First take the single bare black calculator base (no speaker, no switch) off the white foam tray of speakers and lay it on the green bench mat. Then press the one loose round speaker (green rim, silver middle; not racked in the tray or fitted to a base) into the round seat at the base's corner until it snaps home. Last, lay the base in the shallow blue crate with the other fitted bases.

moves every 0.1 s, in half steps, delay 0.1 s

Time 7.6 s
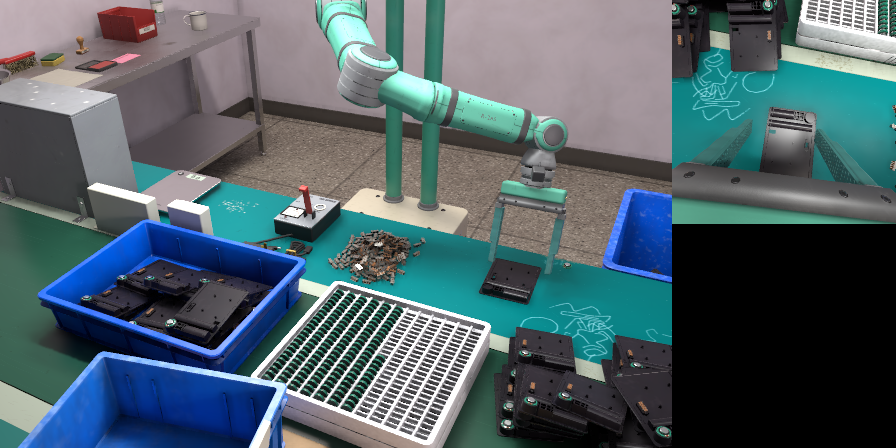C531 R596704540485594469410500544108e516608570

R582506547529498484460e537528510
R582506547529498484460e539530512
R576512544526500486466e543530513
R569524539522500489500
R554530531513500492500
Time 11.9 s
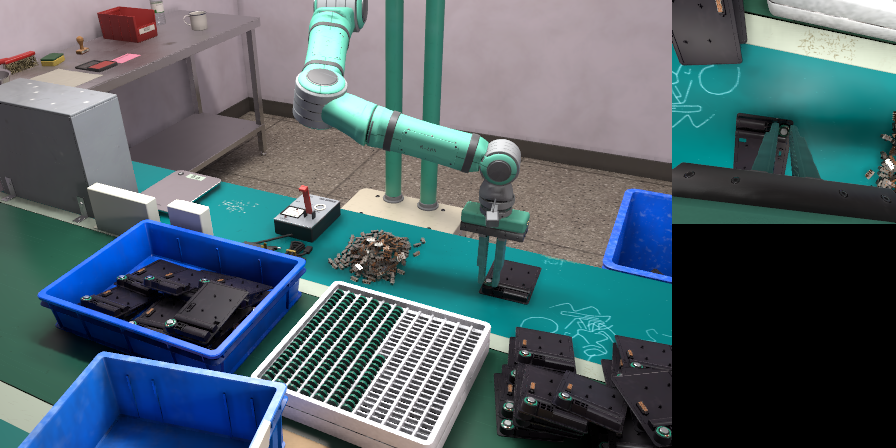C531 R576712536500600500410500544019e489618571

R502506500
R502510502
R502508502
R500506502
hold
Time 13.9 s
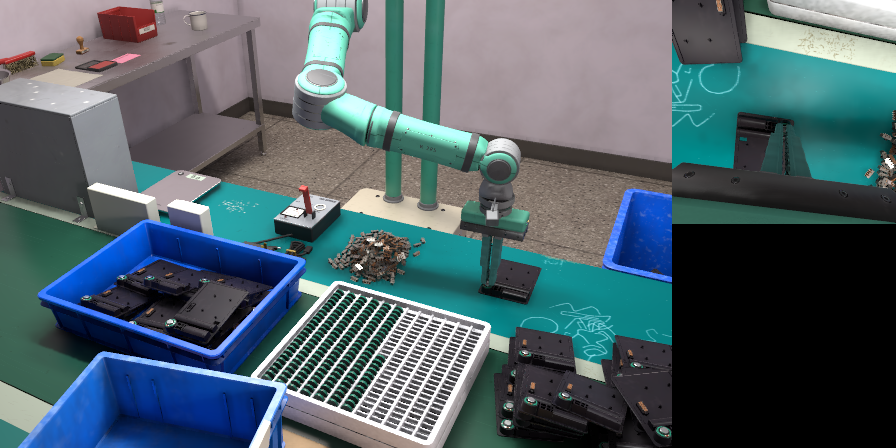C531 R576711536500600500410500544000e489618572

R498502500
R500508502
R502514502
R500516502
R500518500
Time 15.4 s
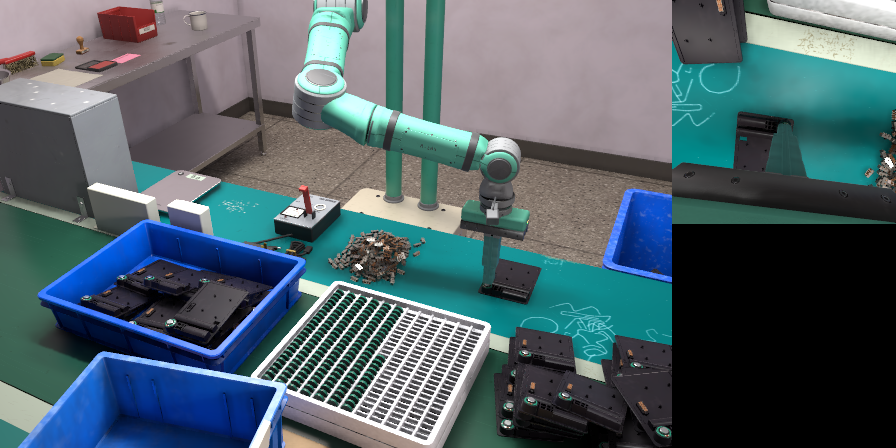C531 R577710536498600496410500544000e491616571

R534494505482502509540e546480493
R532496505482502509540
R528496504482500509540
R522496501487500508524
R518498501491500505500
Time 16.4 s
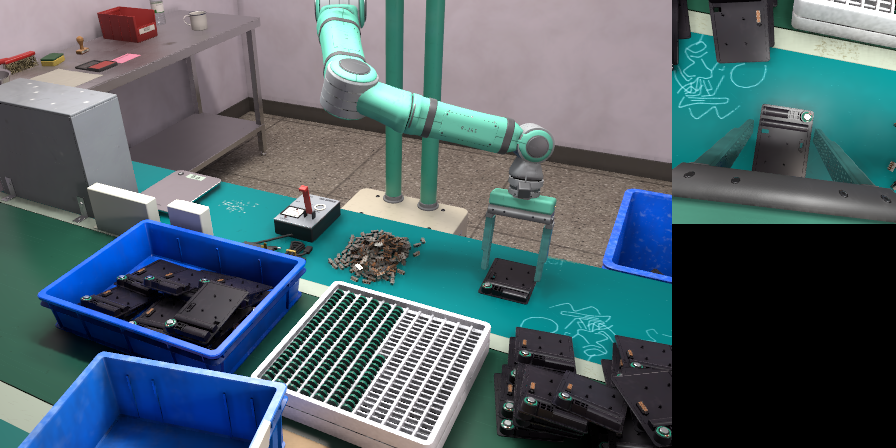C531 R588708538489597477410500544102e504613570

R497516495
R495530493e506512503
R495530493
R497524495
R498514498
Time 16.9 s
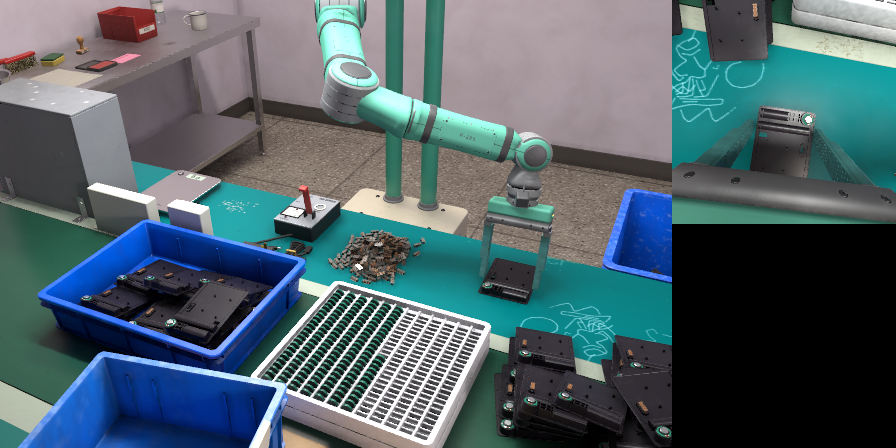C531 R587714537489597477410500545102e504616571

hold
hold
R500500498500500500460
R500500498500500500460
R500500500500500500460
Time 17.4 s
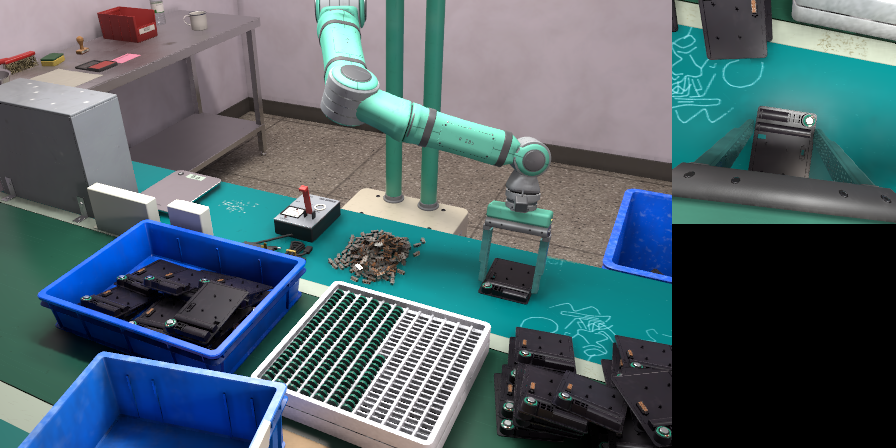C531 R587715537489597477410500544093e504616571

R500500502500500500490
R500500502500500502490
R498500500500500502490
R498500500500500500500
hold
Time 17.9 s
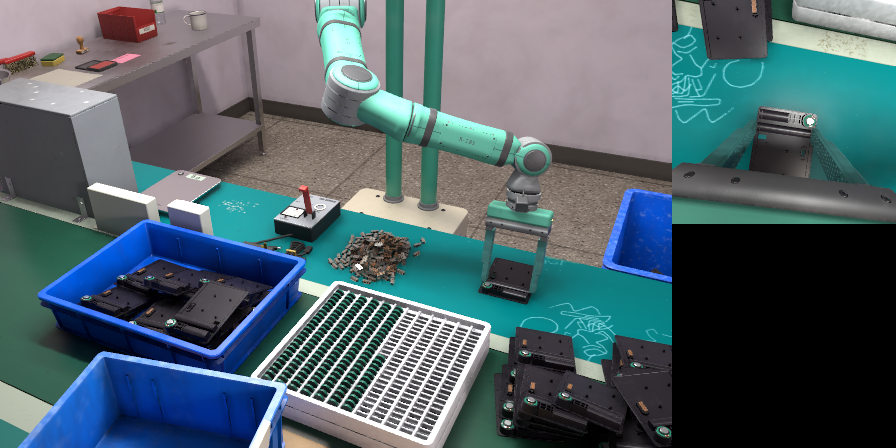C531 R587715537489597477410500544093e504616571

hold
hold
R502500500
hold
R498500500
hold
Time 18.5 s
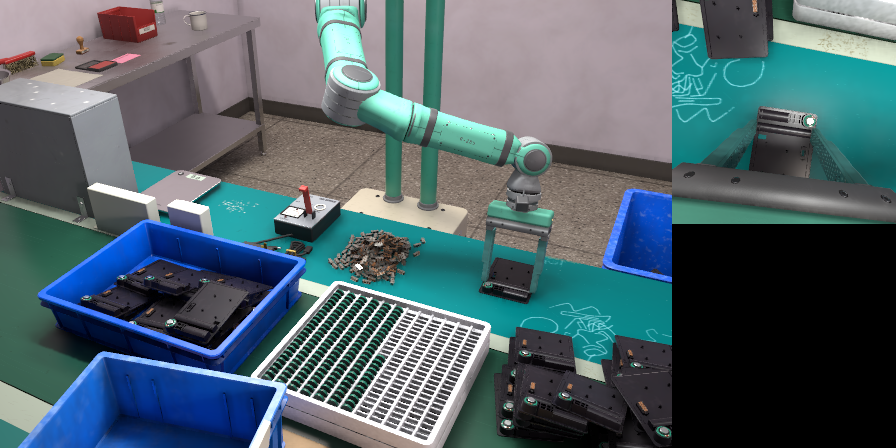C531 R587715537489597477410500544093e505616571

R498500498
hold
R496484499
R488454498e483470495
R478426497e471452491
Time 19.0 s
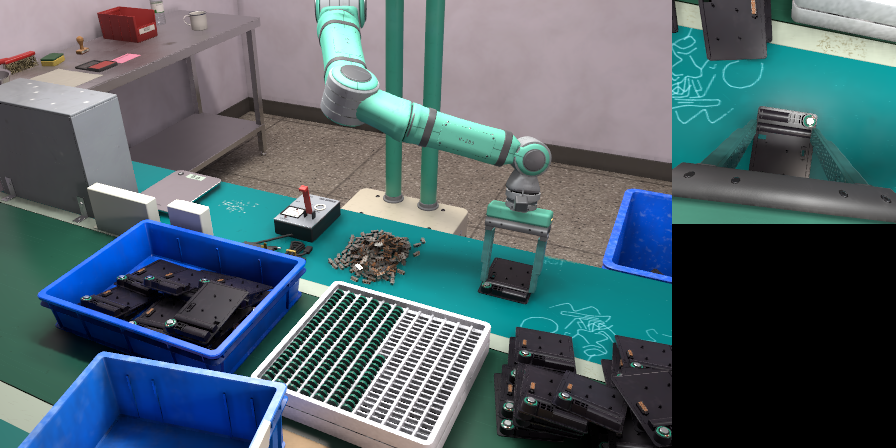C531 R586713536489597477410500544093e503613570

R470408495e460442494
R457404493e450442496
R439414491e435446500
R419434488e422456506
R405456485e411468513
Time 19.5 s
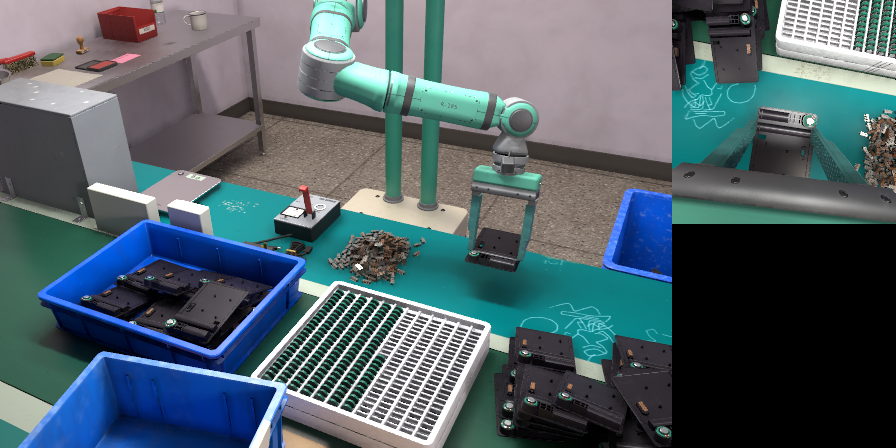C531 R573689534489597476410501544093e486599570

R398470482e408476518
R396478482e412480523
R396482480e413482527
R394486482e414484531
R395488484e418484536
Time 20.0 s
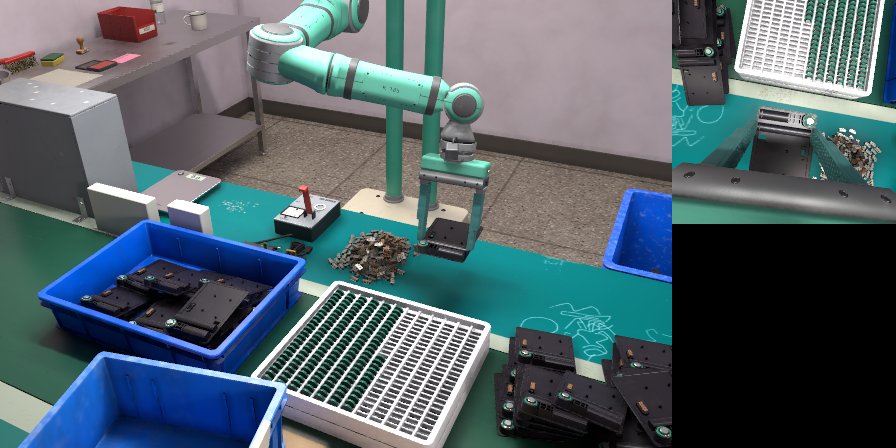C531 R545682529489597477410501544093e460593577

R394488482e421486538
R390490479e421488542
R388492481e424490545
R390494481e430492546
R392496481e436494547
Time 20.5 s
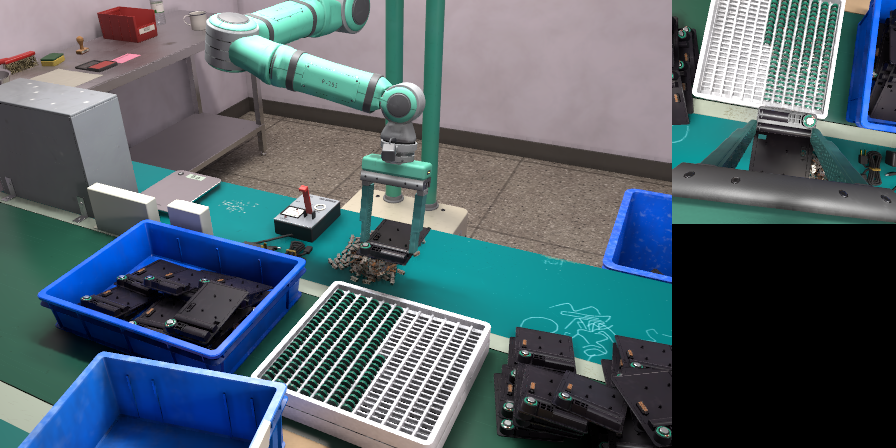C531 R515679524489597477410500544093e439590588

R392498481e440494547
R394500482e446496546
R394500482e451498545
R394500482e455500546
R392502481e459502542
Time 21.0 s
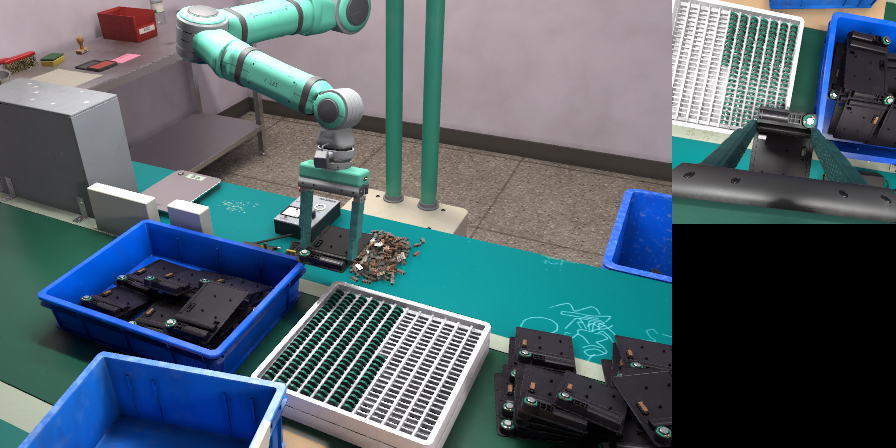C531 R485679518489597477410500544093e423589601

R392502481e463502541
R394502482e468502538
R394502482e472504534
R392502479e475506531
R392502481e477508529
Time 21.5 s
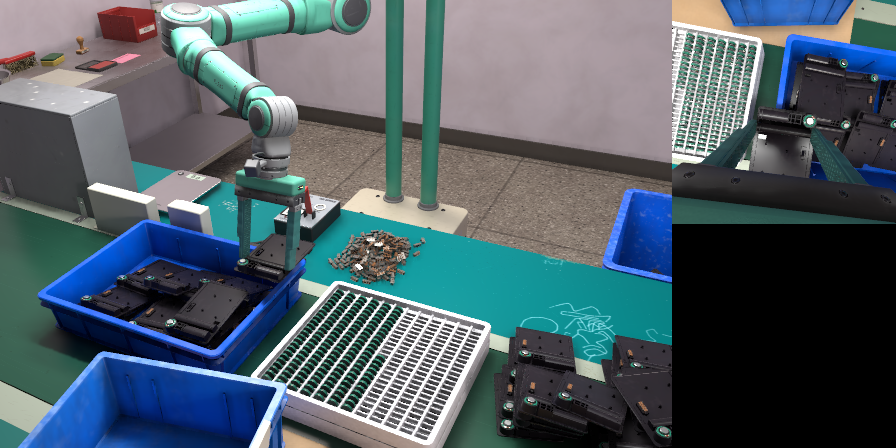C531 R455680513489597477410500544093e414591611

R396502482e482508524
R399500483e487508518
R417500485e492508513
R441500491e495506507
R467500493
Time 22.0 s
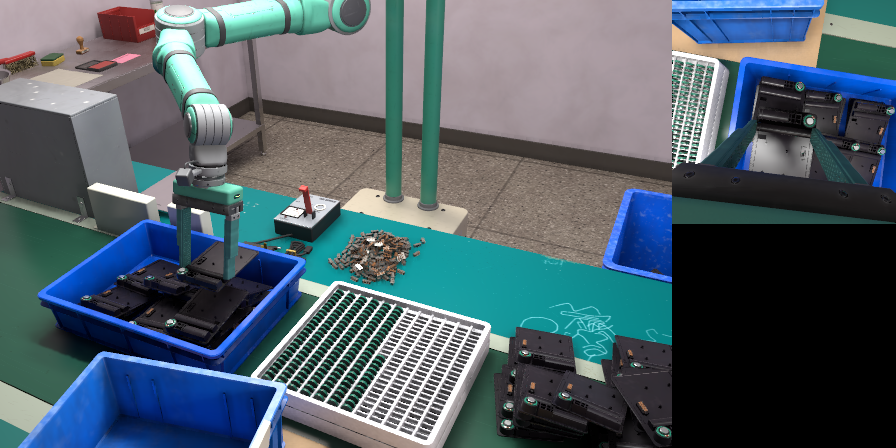C531 R429680508489597477410500544093e411593616

R486500496
hold
hold
hold
hold
R472504510502500498500
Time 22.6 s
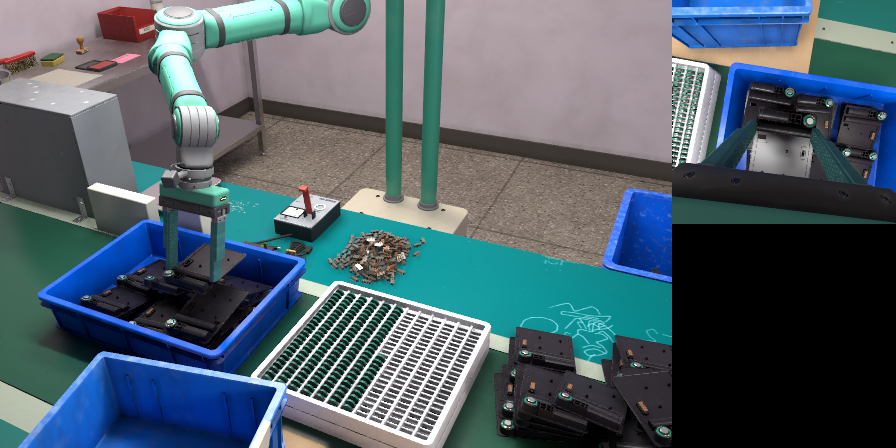C531 R426680507489597477410500544093e411593616

R440508519505500497500
R417514526507500495500e486512522
R407518528509500495500e489512519
R400516531509500493500e491516517
R400518531509502493500e494520511
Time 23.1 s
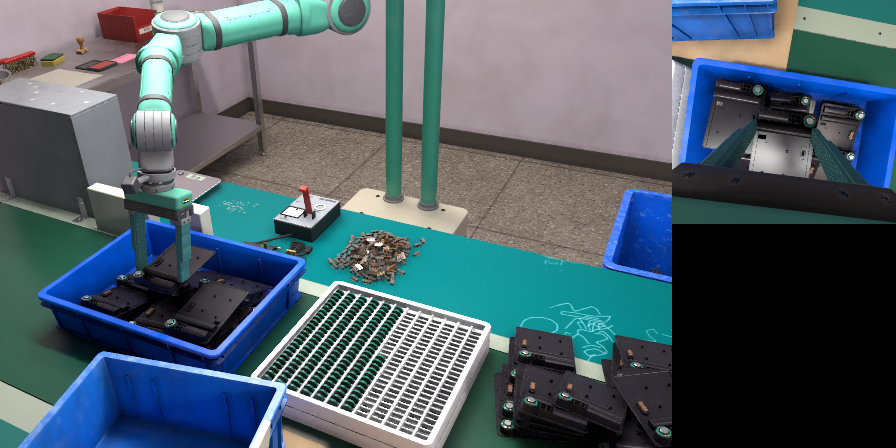C531 R404684514494598483410502544093e408597621

R407526528507502495500e500524502
R419534526507500497500e505528495
R449544516e507530491
R483554503e507530491
R498544500
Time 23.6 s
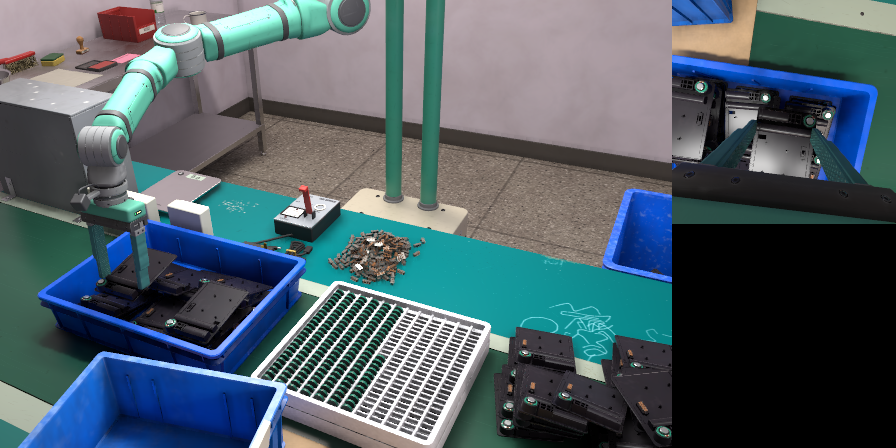C531 R387695519497599488410503544093e409605620

R500528500
R498512500500500500500
hold
hold
hold
hold
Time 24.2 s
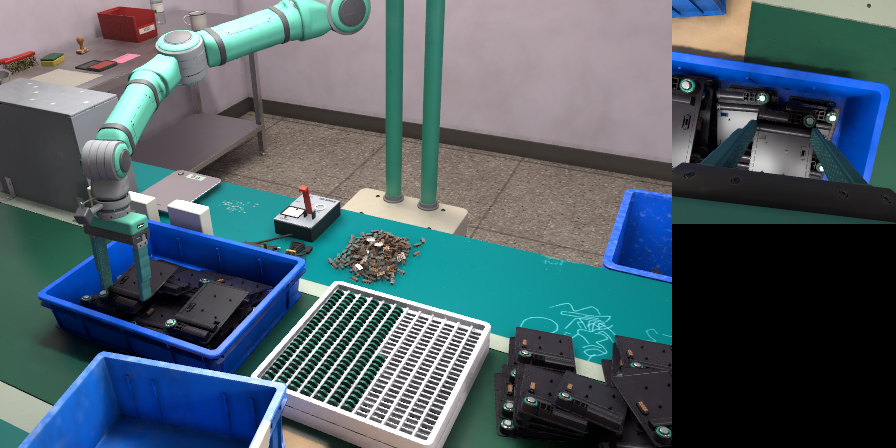C531 R386699519497599488410502544093e409608620

R502500500500500500511
hold
hold
hold
R500494500
R500468500
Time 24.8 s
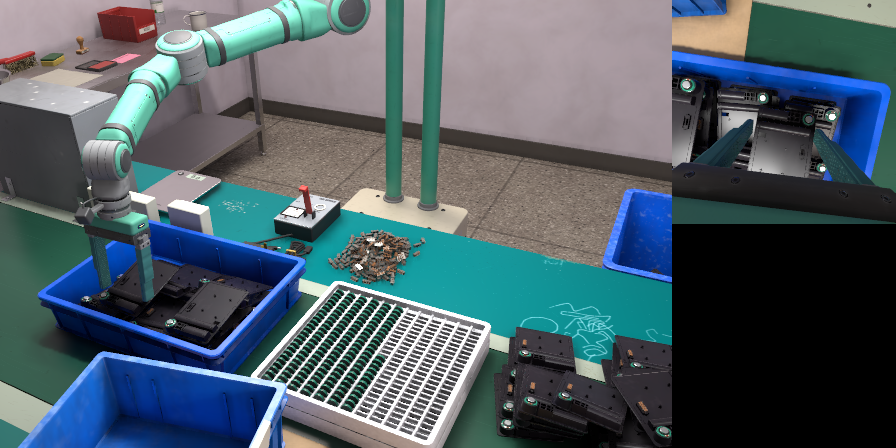C531 R387699519497599488410502544104e409607620

R501438504
R507416517e480446527
R516404529e476436541
R518406539e475438547
R520416542e479446547
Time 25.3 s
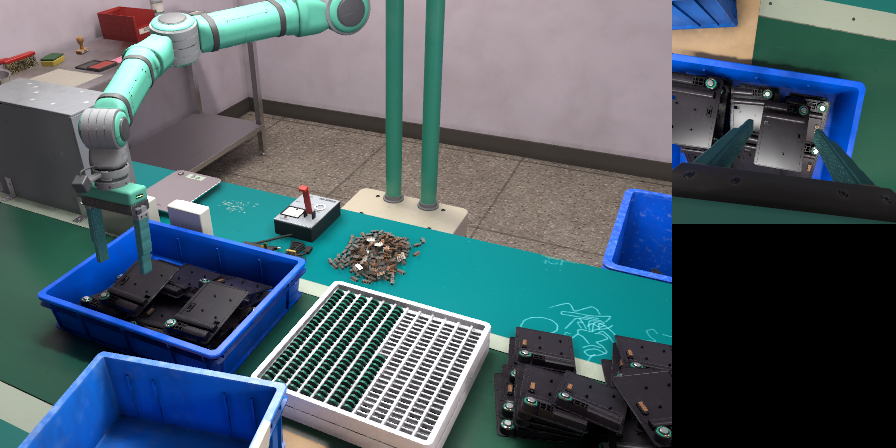C531 R389679524496599488410502545104e403593629

R517436533e484460536
R513458520e493474521
R506480511
hold
hold
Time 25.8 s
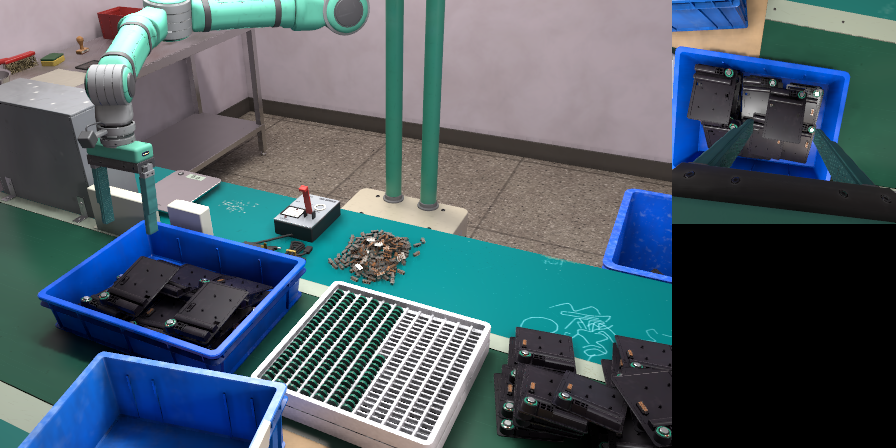C531 R392666530496599488410502544104e401587635

hold
hold
hold
hold
hold
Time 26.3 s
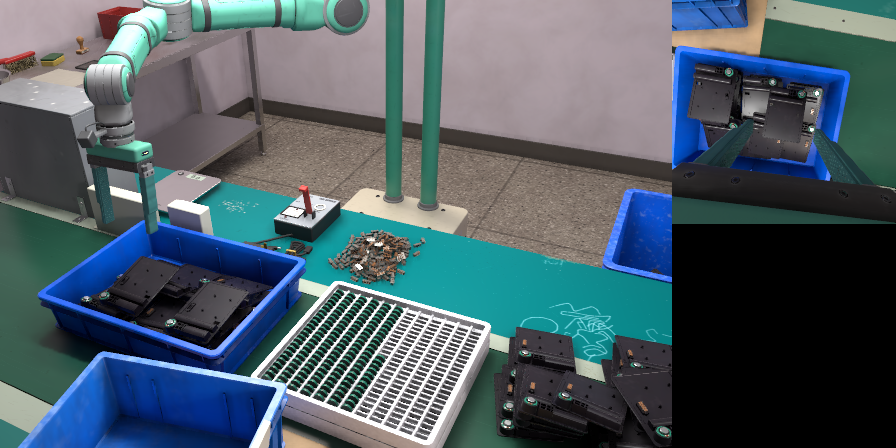C531 R392666530497599488410502544104e401587635

hold
hold
hold
hold
hold
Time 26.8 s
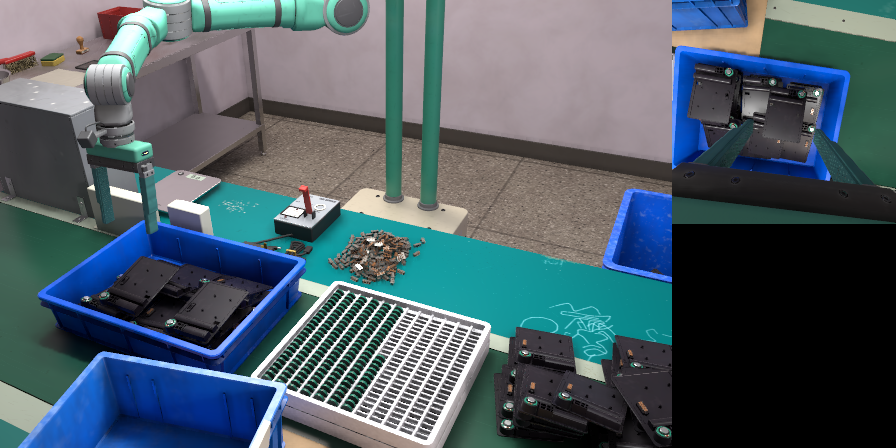C531 R392666530497599488410502544104e401587635

done
